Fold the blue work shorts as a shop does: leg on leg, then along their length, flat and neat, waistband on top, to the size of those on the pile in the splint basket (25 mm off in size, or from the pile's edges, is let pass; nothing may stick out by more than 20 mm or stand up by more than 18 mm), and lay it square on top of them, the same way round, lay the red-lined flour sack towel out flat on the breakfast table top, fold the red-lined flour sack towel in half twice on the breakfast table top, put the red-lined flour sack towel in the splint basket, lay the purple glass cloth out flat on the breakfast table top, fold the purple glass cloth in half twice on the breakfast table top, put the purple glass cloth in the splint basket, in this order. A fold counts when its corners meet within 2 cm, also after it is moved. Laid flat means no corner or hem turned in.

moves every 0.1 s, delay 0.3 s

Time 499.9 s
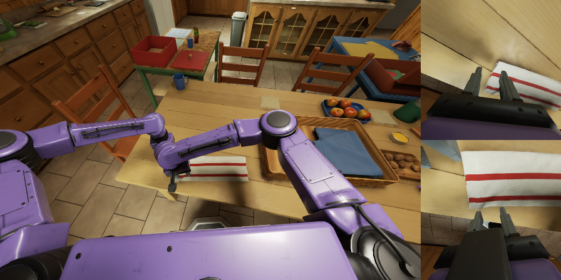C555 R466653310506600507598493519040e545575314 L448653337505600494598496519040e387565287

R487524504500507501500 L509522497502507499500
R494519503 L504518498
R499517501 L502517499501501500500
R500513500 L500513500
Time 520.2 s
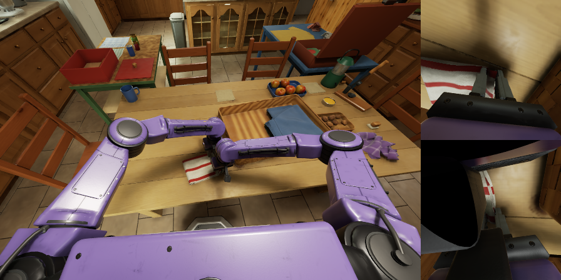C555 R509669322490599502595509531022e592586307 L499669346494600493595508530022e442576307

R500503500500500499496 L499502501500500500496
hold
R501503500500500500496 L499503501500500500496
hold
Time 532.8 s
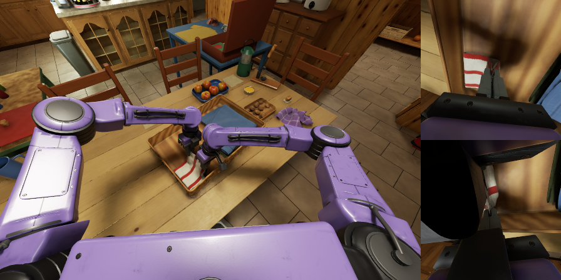C555 R491650319479597489571523566005e585586310 L473650337487597480574523564007e420558304

R518519515503500496500e505509495 L517520515504500496500
R515516512503500496500e503504497 L515516513
R511512509503500497500 L511512509503500497500
R505506505
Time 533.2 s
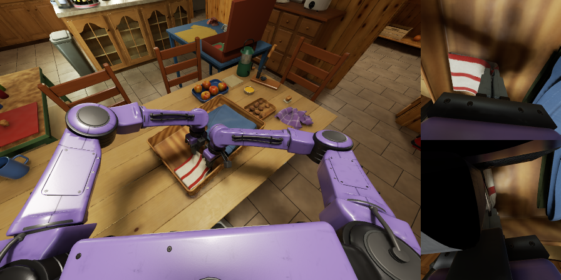C555 R497658324480597489572522566005e588589308 L479658342487597481574522564007e428564307

L502503502
hold
hold
R500500500
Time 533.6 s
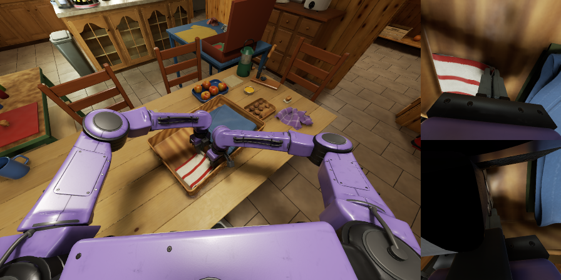C555 R501663328484598492572517567005e588591307 L483663346490598484574518565007e432569307

hold
R501500501499500501500 L500500502500500501500
R501501503498500502500 L501500503499500501500
R502501504 L502501504498500502500
R502502504498500502500 L502501504498500502500
R502501503 L501501503
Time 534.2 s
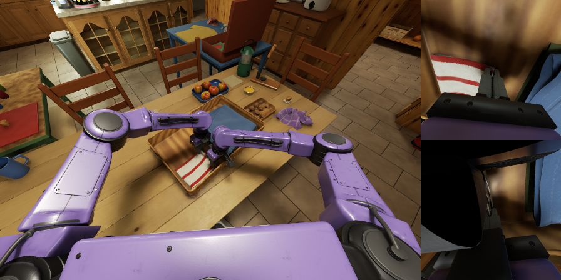C555 R502663328484598492572517567005e588591307 L483663346490598485574517565007e432569307

hold
hold
hold
R501500501500500500537 L501500501500500500534
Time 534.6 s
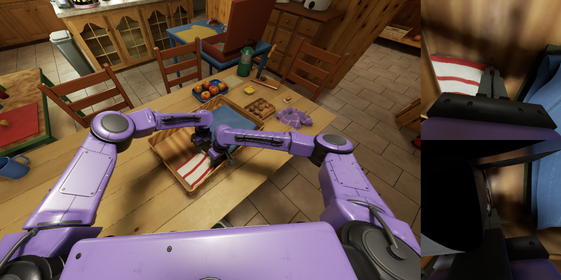C555 R502663330481598490572520566005e589591306 L484663348488598483574520564007e435571307

R502500502 L502500502
R504499504501501499500 L504499504501500499500
R505498504503501497500 L506499505502500497500
R505498505504500496500 L506498505504500496500e494501500
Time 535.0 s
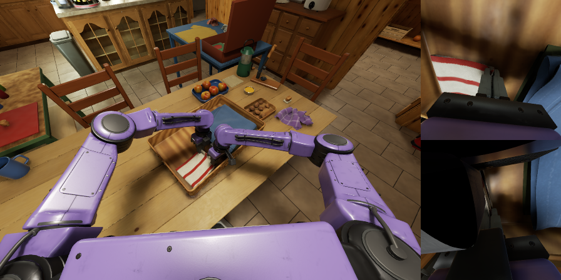C555 R502663330481598490572521566006e589591306 L484663348488598483574520564007e435571307

R505497504504500496500 L505498504504499496500
R504497504504500496500 L504497503504499496500
R503497503503501496500 L503497503503499496500
R502498502502500497500 L502497502503500497500
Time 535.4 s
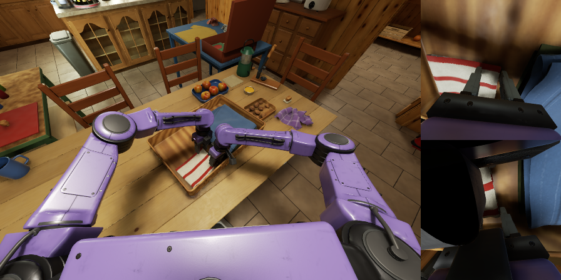C555 R504663331483598492573518566042e589590307 L485663349490598484574518565041e435571307

R501499500501500498500
hold
L500500500
R500500500
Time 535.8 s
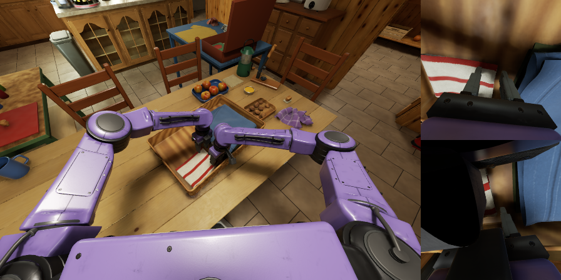C555 R505662333488599497574511567042e589588307 L487662350495599489574511566041e432570307

R500499500 L500499500
R500492500501500499500 L500493500502500500500
R500483500502500497500e498492503 L499484501504500499500
R500472500503500496500e497485505 L499473502507500499500
R499465501503500494500e496481506 L498466502509500499500
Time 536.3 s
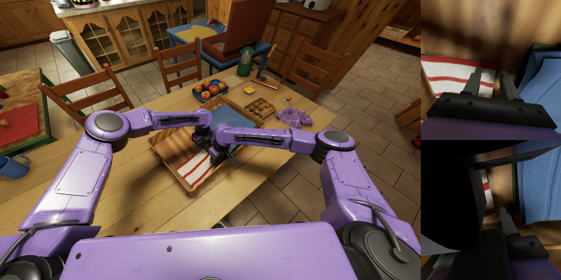C555 R505662332489599497574510567042e589588307 L487662350496599490574510566041e432570307

R500463502503498494500e494478507 L497462502509499500500
R501464503503495494500e495478506 L494461501508497500500
R503468507501490496500e497482504 L488463501505494500500
R504472511500486497500e497486503 L482465500503492499500
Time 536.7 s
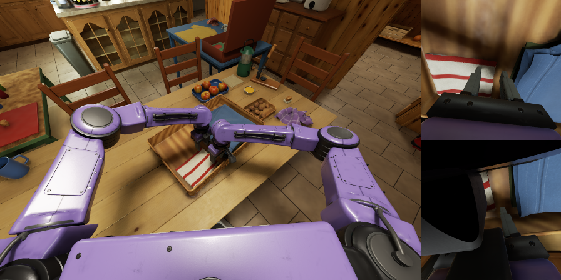C555 R505654333493600500574505567042e588584309 L486654351496600497575505566041e428563307

R506477514498484498500 L476468498500491499500
R507480516498483498500 L472471497500491500500
R508484516499482499500 L470473495501489501500
R508487515500482499500 L469474492503487502500
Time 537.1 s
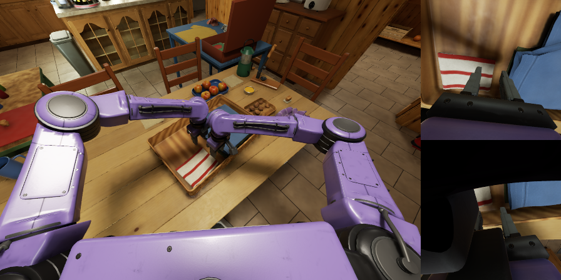C555 R506643334498600502569500572042e587577310 L484642351496600504572500570041e422553304

R507490513500482500500e502501499 L469476489503485502500e474479482
R507492512500483500500e502502499 L468478486503485502500
R506494511500483500500e502503499 L467482485503485502500
R506496511500484500500e502502499 L467484484504487502500
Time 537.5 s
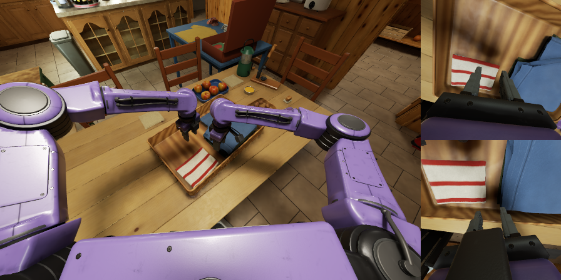C555 R509636340500600500550500587042e587574310 L473631350496600506561498579041e414544299

R505497508500487499500e501504499 L473488486503489502500
R504499505500491500500e501504499 L481492489502492501500
L490497494
R501501502501498500500
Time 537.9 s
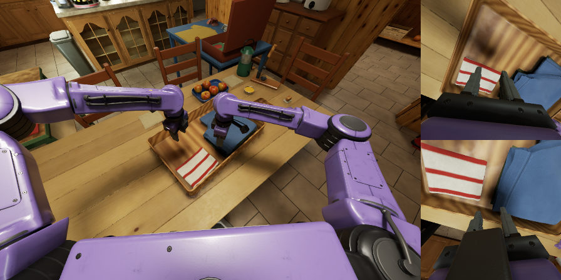C555 R511633344500600500531500595042e588575310 L462624345493599509546495589041e405538291

R500500501 L499500500
hold
hold
R498503495500505500492
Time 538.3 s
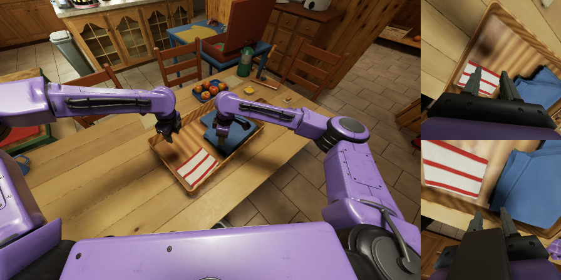C555 R512634346500600500523500597042e588577310 L457622342491599511540494592041e401536288

R495508491500510500500
R492516485499516500492
R489521482500519500500
R488526480500522500492e495509501
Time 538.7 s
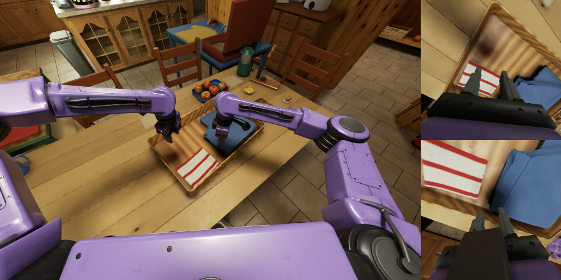C555 R512634346500600501524499597034e588576310 L457622342491599511540494592041e401536288

R488528480500522500500e494512501
R488531479500521500492
R487534480500519500500
R488538483500517501497
